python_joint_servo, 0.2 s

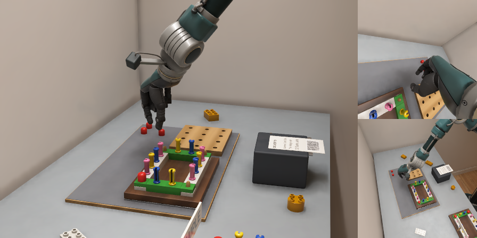R joints -11 122 -56 88 85 -31 107, 236 -737 91, 0 1 -100, -16 -99 -1, 16, tips 15 25 124, 15 69 125, 6 43 74, -10 40 66, -21 39 59. Torso joints 669. Base. Camera 829 74 443, -60 -73 -33, -77 64 0
arm.servo_j([-0.184, 2.121, -0.978, 1.534, 1.479, -0.544, 1.861])
arm.gripper.move(0.016)
arm.move_thumb(0.015, 0.025, 0.124)
arm.move_index(0.015, 0.069, 0.125)
arm.move_middle(0.006, 0.043, 0.074)
arm.move_ring(-0.010, 0.040, 0.066)
arm.move_little(-0.021, 0.039, 0.059)
torso.move(0.669)
base.move(0.000, 0.000, 0.000)

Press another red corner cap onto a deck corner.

arm.servo_j([-0.088, 2.066, -1.134, 1.394, 1.612, -0.463, 1.638])
arm.move_index(0.015, 0.068, 0.125)
arm.move_ring(-0.010, 0.040, 0.065)
